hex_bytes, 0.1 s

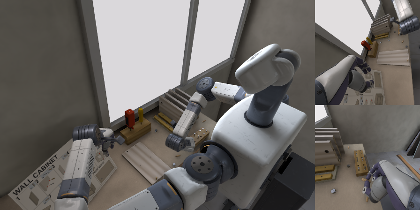R 180 949 802, -15 86 49, 97 4 22, 0, tips 17 36 106, 19 54 108, 7 44 68, -10 41 61, -21 40 55. L -177 713 564, 0 100 0, -12 0 -99, 26, tips 15 -26 125, 24 -67 125, 6 -67 125, -10 -40 66, -21 -39 60. Base. Camera 1031, 2 64 77, 100 -4 0

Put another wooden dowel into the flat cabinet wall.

8057818218427B68D5FFC800800800800800800800800800800800800800800800800800800800800800BAC800800800800800800800800800800800800800800800800800800
